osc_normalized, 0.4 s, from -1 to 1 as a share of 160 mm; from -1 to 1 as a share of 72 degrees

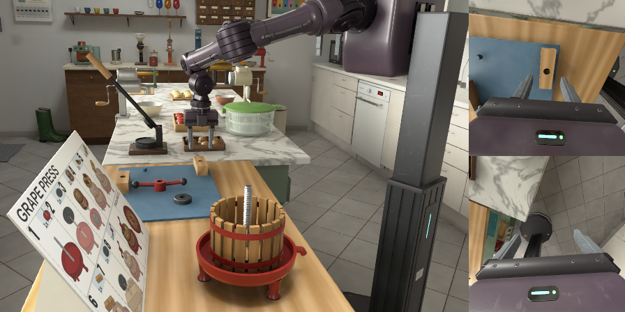R 421 -207 395, 0 0 -100, 0 -100 0, 110. L 458 408 99, 0 0 -100, -48 -88 0, 56. Base. Camera -629 1206 500, 72 -63 -31, -65 -76 3

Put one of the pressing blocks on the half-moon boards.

[0.001, 0.000, 0.000, 0.000, 0.000, 0.000, -1.00, -0.001, 0.003, -0.158, -0.006, 0.006, -0.001, -0.02, 0.000, 0.000, 0.000]
